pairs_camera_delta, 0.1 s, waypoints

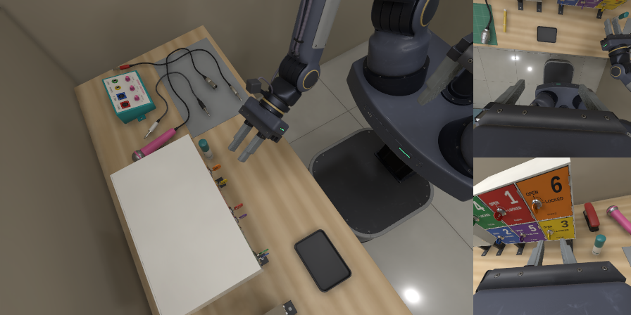R 5 -14 653, -58 77 26, -56 -62 56, 32. L 260 -29 303, 12 40 91, -48 -78 40, 110. Camera 1563, -11 -40 -91

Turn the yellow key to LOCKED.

R: position x=-5 y=+49 z=+23 rotation rx=-0.1 ry=-11.3 rz=+12.6 | L: position x=-1 y=+0 z=+1
